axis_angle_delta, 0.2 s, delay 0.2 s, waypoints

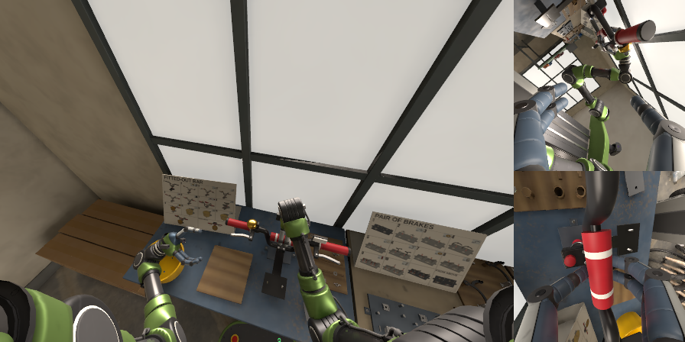R 444 -111 984, -25 7 -97, -94 24 26, 27, tips 0 -21 143, 12 23 145, -12 23 145. L 389 234 1033, -12 -98 15, 77 1 64, 90, tips 0 54 146, 12 -53 147, -12 -53 147. Base. Camera 112 2 1704, 72 1 -69, 1 -100 0

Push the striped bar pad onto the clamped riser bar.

right position: 0.0 0.0 0.5; rotation: -0.35 -0.05 -0.94 0.5; gripper: 1.3; thumb: 0.0 3.1 -1.5; index: 0.0 -2.9 -1.1; middle: 0.0 -2.9 -1.1
left position: 0.1 0.0 0.0; rotation: 0.00 1.00 0.06 0.1; gripper: 9.1; thumb: 0.0 0.0 0.0; index: 0.0 0.0 0.0; middle: 0.0 0.0 0.0
base: 0.0 0.0 0.0
